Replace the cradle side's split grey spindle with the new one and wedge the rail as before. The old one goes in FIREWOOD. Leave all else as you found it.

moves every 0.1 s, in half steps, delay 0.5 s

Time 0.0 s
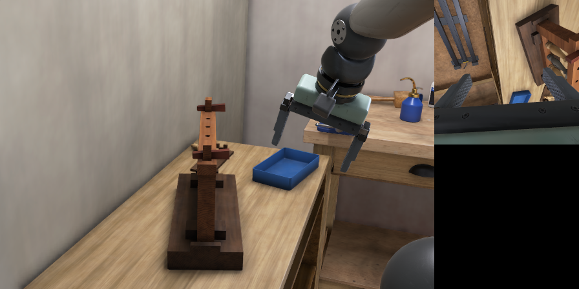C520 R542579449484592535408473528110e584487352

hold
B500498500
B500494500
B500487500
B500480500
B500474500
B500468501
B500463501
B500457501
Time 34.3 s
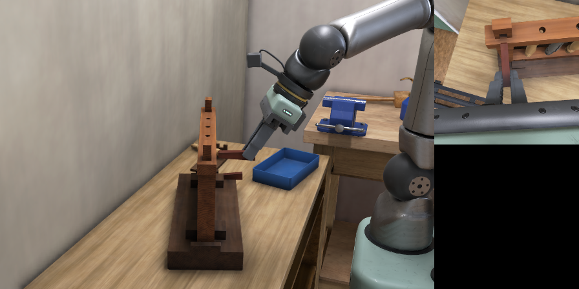C520 R517587467448586499499500600011e622524518

hold
hold
R517506501501500494500
R532516501500500489500
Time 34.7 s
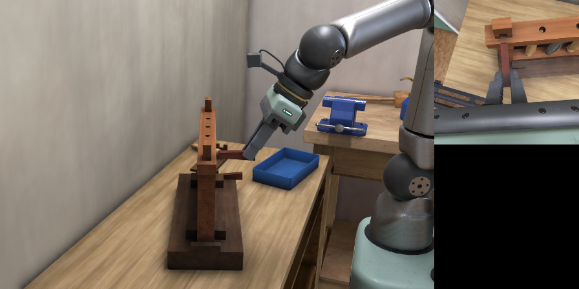C520 R517587467448586499499500600011e622524518

R527552499500500491500
R513590499
R505606498
R503606497
R490606498499500497500
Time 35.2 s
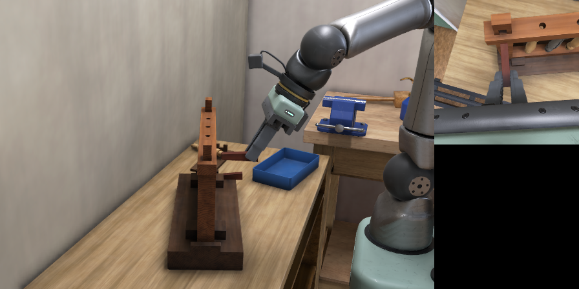C520 R521589467452588499499500600011e623524518

R481598498
R478578499
R485556500
R487540499
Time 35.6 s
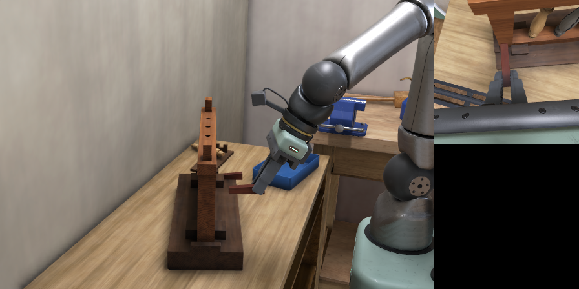C520 R523610467453588499499500600011e617524517

R491532500
R496518500
R500504500500500500519
hold
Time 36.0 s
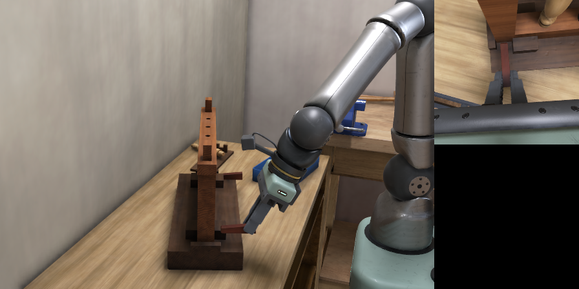C520 R519628466455589499499500600011e603525516

hold
hold
hold
hold
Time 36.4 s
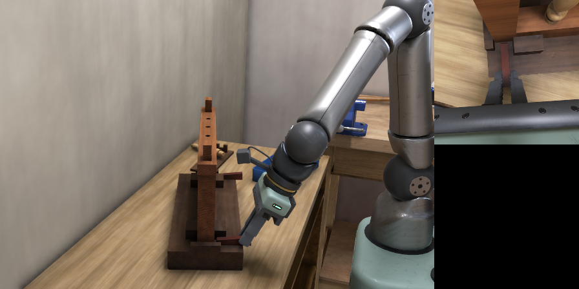C520 R518632466454589499499500600015e599526515

R508484501
R514466502503498499500
R514456513516496503500
R506456527530494507500
R496456538544492509500
R491460544552492510510
